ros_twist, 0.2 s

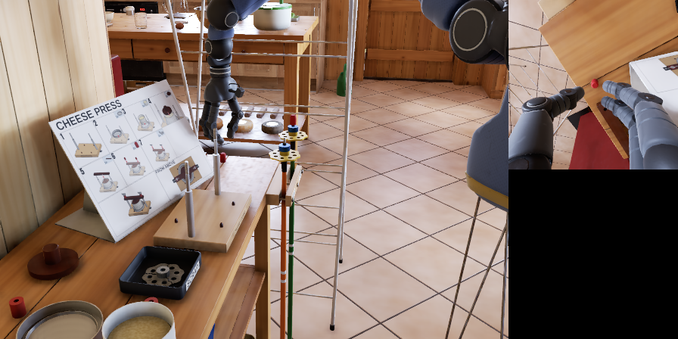R 434 -834 88, -1 1 -100, 95 30 -1, 30, tips 0 -27 177, 15 25 178, -15 26 178. Base. Camera 1031 536 630, -42 -82 -40, -89 46 -1

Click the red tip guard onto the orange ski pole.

twist: {linear: {x: 0.003, y: -0.014, z: -0.095}, angular: {x: 0.00, y: 0.00, z: 0.00}}
gripper: {position: 0.030}
thumb: {thumb_x: 0.000, thumb_y: 0.000, thumb_z: 0.000}
index: {index_x: 0.000, index_y: 0.000, index_z: 0.000}
middle: {middle_x: 0.000, middle_y: 0.000, middle_z: 0.000}
cmd_vel: {linear: {x: 0.000, y: 0.000}, angular: {z: 0.00}}
